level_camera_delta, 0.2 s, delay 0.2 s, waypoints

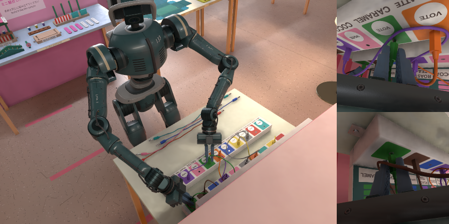R -5 1048 565, 62 78 -7, 8 2 100, 12. L 97 1046 773, -5 78 -63, 99 -2 -10, 12. Base. Camera 1119, -6 68 73, 100 9 0

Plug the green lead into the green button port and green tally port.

R494531505502499506488 L504531507505499499489 B500500500
